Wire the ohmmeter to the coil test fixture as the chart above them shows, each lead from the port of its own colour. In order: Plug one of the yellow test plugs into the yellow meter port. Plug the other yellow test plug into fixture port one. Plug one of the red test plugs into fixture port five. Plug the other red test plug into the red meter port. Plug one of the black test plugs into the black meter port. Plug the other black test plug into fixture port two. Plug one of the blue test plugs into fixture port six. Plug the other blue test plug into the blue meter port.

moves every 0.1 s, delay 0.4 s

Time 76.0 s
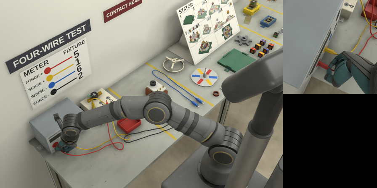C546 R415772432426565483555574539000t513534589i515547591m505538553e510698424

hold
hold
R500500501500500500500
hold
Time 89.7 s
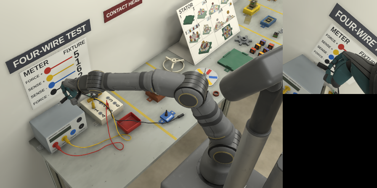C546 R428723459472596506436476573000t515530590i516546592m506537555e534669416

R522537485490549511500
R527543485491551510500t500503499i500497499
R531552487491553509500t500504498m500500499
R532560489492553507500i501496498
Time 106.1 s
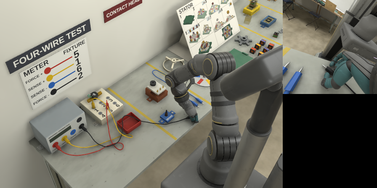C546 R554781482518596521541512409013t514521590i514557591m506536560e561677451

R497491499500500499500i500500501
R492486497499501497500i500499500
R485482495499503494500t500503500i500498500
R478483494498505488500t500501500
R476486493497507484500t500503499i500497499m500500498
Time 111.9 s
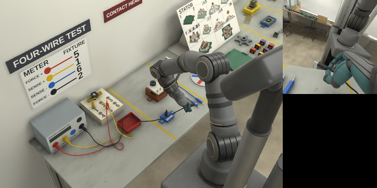C546 R544758479541590516532502405000t514529590i516545592m505536557e554673444

R446473475509555486500
R447477477506555485500t500505498i500495498m500501498
R450481480503555484500
R452484482500555483500m500500498
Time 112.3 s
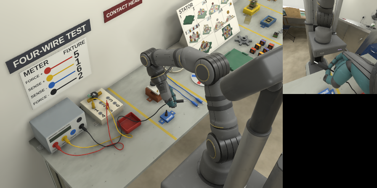C546 R527743469555583506482519403000t515529590i516545592m505536557e551670439

R455487486497555482500t501505498i501495497
R457489489495555482500
R459491492492554481500
R462493495489553480500
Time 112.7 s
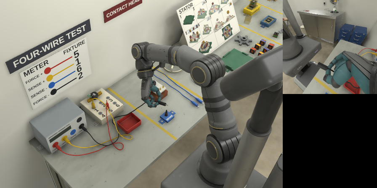C546 R510735460563573474434533433000t514530590i516544592m505538555e548671439

R465494497486552480500
R467496500484551480500
R469497502481550480500
R471499504478549480500
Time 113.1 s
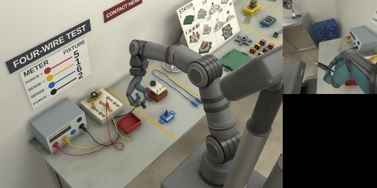C546 R495730455548558434415548480000t514530590i516544592m505537554e547671438

R474500506476548480500
R476501508474547480500
R477501510472546480500
R478503512470544480500
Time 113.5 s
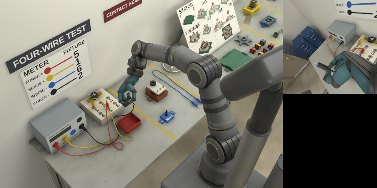C546 R484728454517538409425565513000t514530590i516544592m505537554e547671438

R480504514467543481500
R481505516465542482500
R483505518464540483500
R483506519463539483500
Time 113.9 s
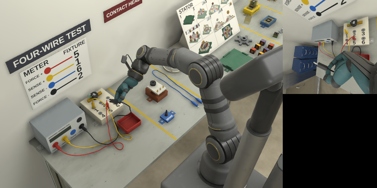C546 R473728456464508407458588524000t514530590i516544592m505537554e547670437

R484507520461538484500
R484508521459537485500
R485509523457535486500
R486510525456534487500
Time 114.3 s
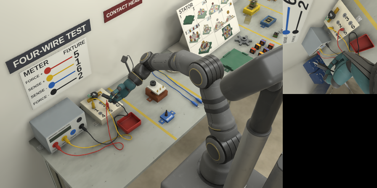C546 R466728462428490431482598503000t514530590i516544592m505537554e548670436

R486512527455533488500
R487512528455532490500
R488515529454531491500t501504498i501496498
R488517530453530492500
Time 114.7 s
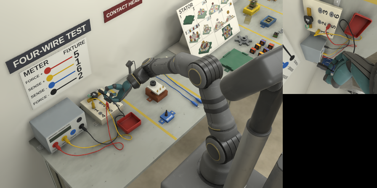C546 R459731470405483475493592463000t514530590i516544592m505537554e547670437

R489520531452529493500t500503499i500497499m500500501
R490524530452528494500m500500502
R491528528454526496500m500500503
R492531523458523497500i501497498
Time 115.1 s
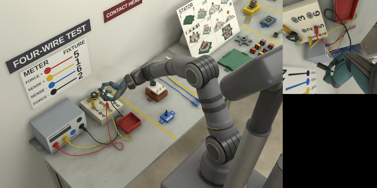C546 R454736482403497523479558422000t515530590i516544592m505537554e544674441

R495532517465518498500
R497529511474514499500
R499521506483509500500
R499513503491505500500
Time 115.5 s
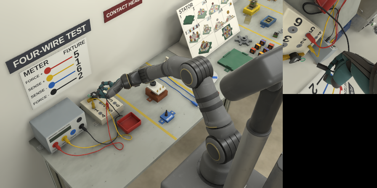C546 R451745493415523547455514412000t514530591i516545593m505537556e541680447

R500506501496502500500
hold
hold
hold
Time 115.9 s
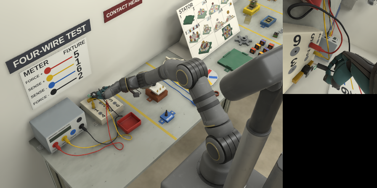C546 R450755496423539551441489420000t514530591i516545592m505537557e539685451

hold
hold
hold
R500499499
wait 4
R500502500498500499500
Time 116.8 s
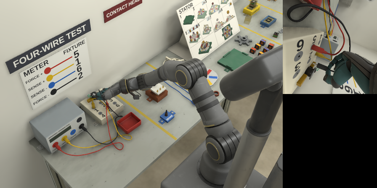C546 R450756496424540551441487421000t514530591i516545592m505537557e539685451

R500505500496500498500
R500506501496500498500
R501507501
R501506500
R500506500
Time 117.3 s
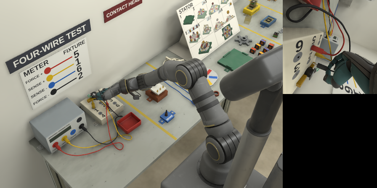C546 R450757496424542550440487421000t514530591i516545592m505537557e539686451

R500505500
R500505500
hold
hold
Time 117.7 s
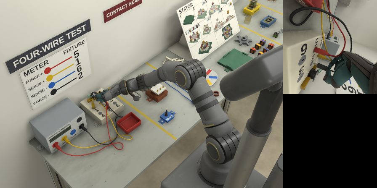C546 R450759496425544549440485421000t514530591i516545592m505537557e539687452

hold
R500501501t501504498i500496497
R500503501t502508497i501493496
R500505501t502512494i502489493m500500499
